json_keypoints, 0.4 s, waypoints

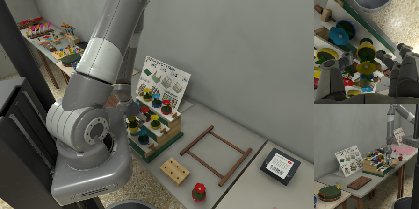R 192 359 142, 6 14 -99, -91 41 0, 54, tips 0 -40 176, 30 94 176, 0 37 178, -30 94 176. Base. Camera 185 -384 856, 15 76 -63, 97 -25 -6
{"arm": {"points": [184.8, 342.5, 261.0, 225.9, 344.1, 142.4, 158.5, 374.3, 142.4], "thumb": [0.0, -40.3, 175.7], "index": [30.3, 94.1, 176.3], "middle": [0.0, 36.9, 178.1], "ring": [-30.3, 94.2, 176.3]}, "base": [0.0, 0.0, 0.000]}

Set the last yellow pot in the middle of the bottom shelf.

{"arm": {"points": [185.4, 342.9, 253.3, 219.6, 347.5, 134.7, 165.7, 371.6, 134.8], "thumb": [0.0, -31.8, 174.0], "index": [30.3, 94.0, 176.3], "middle": [0.0, 23.9, 175.2], "ring": [-30.3, 94.0, 176.4]}}
